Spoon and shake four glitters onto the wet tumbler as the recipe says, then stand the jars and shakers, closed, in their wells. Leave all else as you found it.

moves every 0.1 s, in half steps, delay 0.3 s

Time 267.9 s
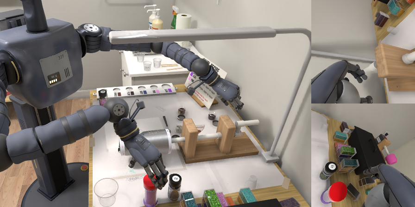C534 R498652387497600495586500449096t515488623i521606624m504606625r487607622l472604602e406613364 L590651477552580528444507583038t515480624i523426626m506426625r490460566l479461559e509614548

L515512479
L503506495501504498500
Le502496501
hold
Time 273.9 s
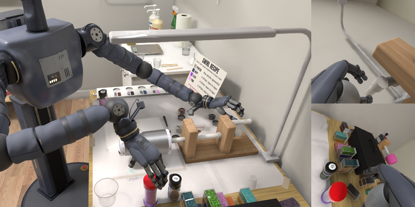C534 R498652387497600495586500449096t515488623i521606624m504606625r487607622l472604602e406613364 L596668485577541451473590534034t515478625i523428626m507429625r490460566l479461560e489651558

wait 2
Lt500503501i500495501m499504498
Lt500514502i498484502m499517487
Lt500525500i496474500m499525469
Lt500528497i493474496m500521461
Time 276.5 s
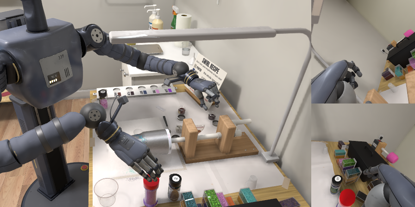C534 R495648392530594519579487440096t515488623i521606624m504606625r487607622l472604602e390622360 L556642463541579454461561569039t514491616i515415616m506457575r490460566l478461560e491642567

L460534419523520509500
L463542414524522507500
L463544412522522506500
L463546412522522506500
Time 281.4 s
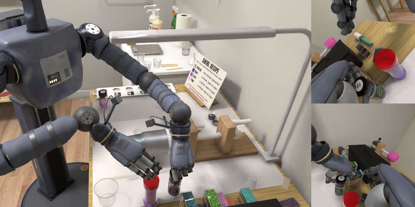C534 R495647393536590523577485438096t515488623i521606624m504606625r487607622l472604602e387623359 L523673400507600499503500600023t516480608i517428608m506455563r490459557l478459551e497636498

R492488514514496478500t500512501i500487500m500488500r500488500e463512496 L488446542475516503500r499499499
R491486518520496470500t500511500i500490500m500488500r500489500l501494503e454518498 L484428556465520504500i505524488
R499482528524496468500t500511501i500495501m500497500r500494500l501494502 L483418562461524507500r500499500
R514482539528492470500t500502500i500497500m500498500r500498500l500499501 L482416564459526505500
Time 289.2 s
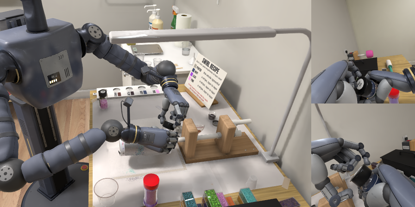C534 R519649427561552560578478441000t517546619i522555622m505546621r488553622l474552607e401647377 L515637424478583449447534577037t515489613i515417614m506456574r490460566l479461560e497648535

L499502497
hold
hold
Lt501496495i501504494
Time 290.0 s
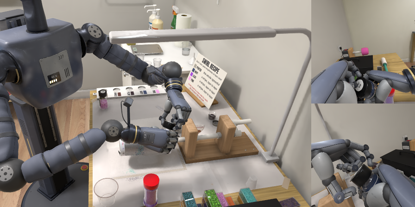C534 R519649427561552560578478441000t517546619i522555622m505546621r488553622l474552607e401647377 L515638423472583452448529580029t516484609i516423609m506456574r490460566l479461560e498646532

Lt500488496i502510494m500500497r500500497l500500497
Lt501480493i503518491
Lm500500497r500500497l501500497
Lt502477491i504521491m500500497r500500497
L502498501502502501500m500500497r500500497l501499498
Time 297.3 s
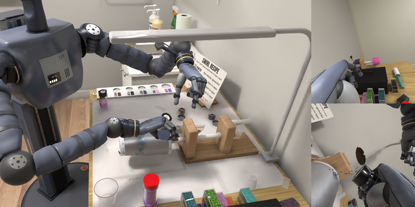C534 R518657432576562480563436544000t516545620i520554622m505545621r488553622l474550607e408637375 L527612424483583447446537576048t515496624i515410624m506456575r490460566l478461560e506633528

R468500495
R468500495
R468500495
R466502494t502523489l500499500
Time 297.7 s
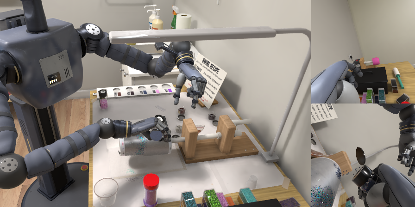C534 R512657430576562480563437545000t516545620i520554622m505545621r488553622l474550607e403638372 L527612424483583447446537576048t515496624i515410624m506456575r490460566l478461560e506633528

R466502494
R468502495e476494485
R468502495
R468502495
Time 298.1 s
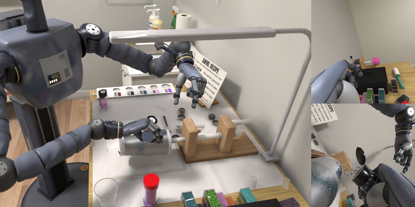C534 R504658429576562480563437544000t516545620i520554622m505545621r488553622l473550607e397639369 L527612424483583447446537576048t515496624i515410624m506456575r490460566l478461560e506633528

R469504493l500499500
R469502493
R466502494
R466504494t501522490l500500499
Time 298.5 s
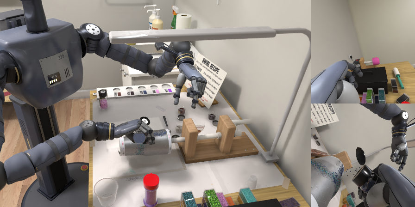C534 R497658427576562480563437544000t516545620i520554622m505545621r488553622l473550608e391638367 L527612424483583447446537576048t515496624i515410624m506456575r490460566l478461560e506633528

R468502495
R472502497506498501500
R475502499518500502500
R481498505543500503500t501522489l500498500
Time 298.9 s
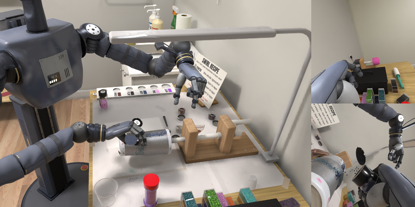C534 R490659426576562481563436544000t516545620i520554622m505545621r488553622l473551607e384638365 L527612424483583447446537576048t515496624i515410624m506456575r490460566l478461560e506633528

R489496507564500502500e460528511
R495494511576500502500
R499496513578500503500
R500498512562500503500l499500500
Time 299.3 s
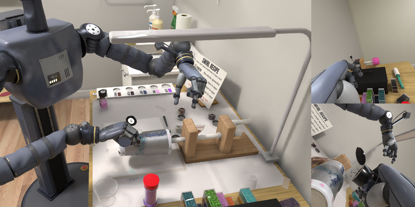C534 R486659428575566500564427524000t516545620i520554622m505545621r488553622l472550607e376642366 L527612424483583447446537576048t515496624i515410624m506456575r490460566l478461560e506633528

R500498507541500502500
R501498503521500501500
hold
hold
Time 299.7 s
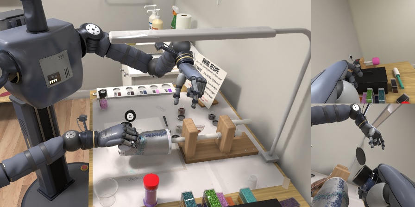C534 R486658431574560531566426487000t516545620i520554622m505545621r488553622l472551608e370651372 L527612424483583447446537576048t515496624i515410624m506456575r490460566l478461560e506633528

hold
Lt500502500i501498501m500500504
Lt500507501i504492502m499497522
Rt500522490l501499500 Lt500512500i506488501m499475542
Lt500513499i506490500m500451542
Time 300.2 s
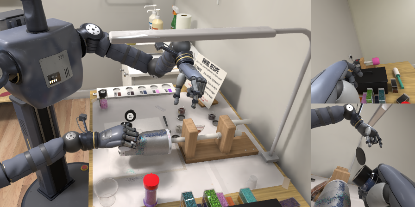C534 R486658431574560532566426487000t516545620i520554622m505545621r488553622l472551608e370652372 L527612424483583447446537576048t515496624i515410624m506457576r490460566l478461560e506633528

Li505493499m501444525
Lm501466506
Lm501483500
Rt500521489i500485493
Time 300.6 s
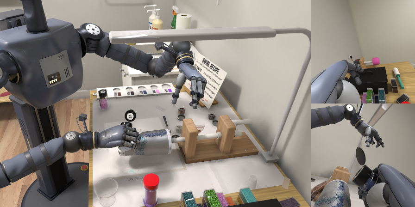C534 R486658431574560532566426487000t516545620i520554622m505545621r488553622l472551608e370652372 L527612424483583447446537576093t515511623i522396625m506411625r490460566l478461560e506633528

Rm499499499
R502498504503500502500 L499500506t500488502i500507501m500509500
R512494515510502506500t500520489i500486493 L496502518500504500500t500484502i500512501m500512500
R527486528519502511500t500521490e549494500 L493504538503508499500t500487501i500510500m500512500
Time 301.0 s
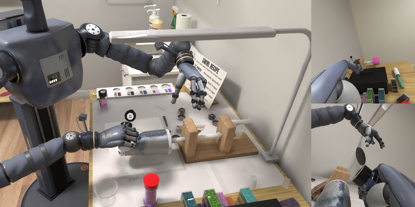C534 R486658431574560532566426487000t515545620i520554622m505545621r488553622l472551608e370652372 L527612424483583447446537576096t515512623i523395625m506394625r490460566l478461560e506633528

R545478549532500520500e580490504 L491504565503512499500t500497500i500506499m500505500
R558470562543500526500i498489496m501499500l501498499e599490514 L489506583504514500500t500498499i500500499m500505500
R566468568546502528500e606492525 L486508592505516499500t500499500i500498500m500501500
R566468568548502529500e603492535 L485506594505518499500t500489500i500504500m500505500r500500499l500500498
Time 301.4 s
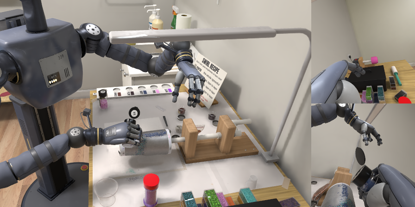C534 R492655438569560541572435476000t515545620i522553621m504545620r488553622l473552608e380651373 L525613432480584449450536579074t515497625i523408626m506407625r490460566l478461560e505634535

R563468566546502528500i499485493e593490540 L485506589505518499500t500499500i501500500m500501500r501500500l501500500
R554472557541500525500 L486506576505514499500t500490500i500504500m500505500r500500499l501500499
R540480541529500518500 L489504557504510500500t500505500i500501500m500499500r500500501l500500501
R523488524517502510500t500522490i501483493m500498499l500499500 L492506533503508499500
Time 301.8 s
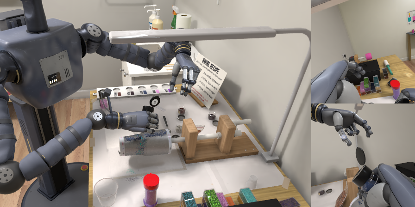C534 R508647455555554563583468455000t515545620i519554622m505545621r488553622l473551607e402649380 L522615455475586455462534586066t515492625i524409626m506411625r490460566l479461559e502634551

R509494508509502505500 L491512511
Rt501523489i502481491r500499500l500498500 L487518502
L481524505
R498500499498500499500l500499500 L474524515
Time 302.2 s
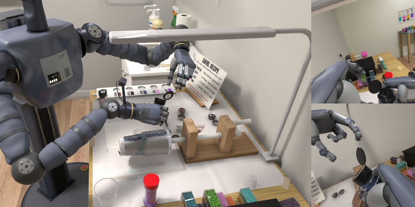C534 R512645460552550569585480451000t515545620i517554622m504545621r488553622l472550607e410649385 L520617461474587458466533588069t515495625i524411626m506411625r490460567l478461560e500634558

R499500502t500523489i500484493l501500500 L469522528
L467518534
Ri499486494 L468518530
Rt500523489i498488495l500498499 L470520522
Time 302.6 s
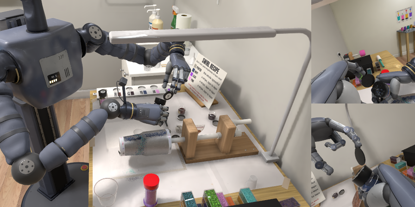C534 R512645460552550569585479451000t515545620i521553622m504544621r488552622l472551608e410649385 L515622465474587458466533588070t515496625i524411626m506411625r490460567l478461560e495636565

L473524517
Ri499486494 L477524511
L482522506
L487518502
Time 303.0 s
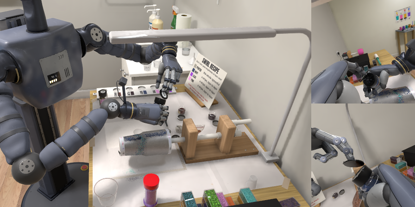C534 R512645460552550569585479451000t515545620i521554622m504544621r488552622l472551608e410649385 L508626470474587458466533588070t515496625i524411626m506411625r490460567l478461560e489637573

Ri498487495l501498499 L492516498
L493516496
L490518496502500501500
R499494502 L489518495i500501500
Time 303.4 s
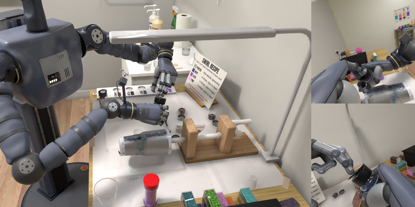C534 R512645460552550569585479451000t515545620i523553622m504544621r488552622l473551607e410649385 L506630471474587458466533588070t515496625i524410626m506411625r490460567l478461560e487639576

L489520495
L489522495i500502500m500501500
L489522495
L491520495i500503500
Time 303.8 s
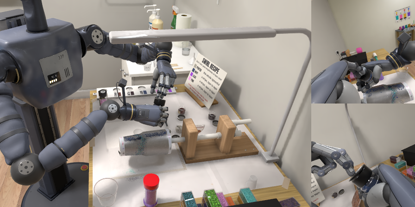C534 R512646459552550569585479451000t515545620i523553623m504544621r488552622l473551607e409650385 L504632470474586456465534587071t515496625i524409625m506410625r490460567l478461560e485640576

Li500504500m500502501
hold
Rt502523489
Li501504501
